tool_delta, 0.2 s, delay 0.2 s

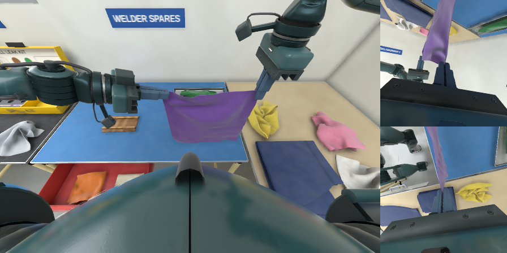R 183 209 277, -1 100 1, 0 -1 100, 2. L -72 216 284, 86 37 36, -39 1 92, 2. Base. Head 0 52. Camera 1335, 0 78 62, 100 0 0

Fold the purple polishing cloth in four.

R501459504500500500498 L518468481519502509501 B500500500
